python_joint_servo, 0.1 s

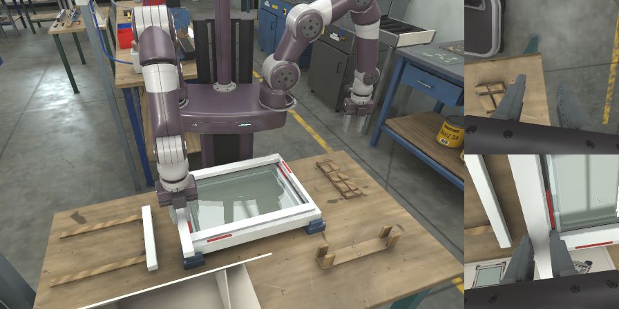R joints -12 35 18 95 -2 32 -4, 462 -107 136, -1 -2 -100, -30 95 -2, 25. L joints 100 23 28 114 -1 15 -99, 7 500 119, -1 1 -100, 1 100 1, 44. Torso joints 770. Base. Camera 975 41 741, -79 -1 -61, 0 100 -1
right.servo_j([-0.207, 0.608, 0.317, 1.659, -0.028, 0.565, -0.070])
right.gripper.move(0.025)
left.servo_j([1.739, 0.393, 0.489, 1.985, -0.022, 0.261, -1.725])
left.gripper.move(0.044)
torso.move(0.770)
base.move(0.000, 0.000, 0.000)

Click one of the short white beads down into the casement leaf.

right.servo_j([-0.318, 0.558, 0.360, 1.739, -0.007, 0.490, 0.005])
right.gripper.move(0.000)
left.servo_j([1.739, 0.392, 0.489, 1.987, -0.020, 0.261, -1.728])
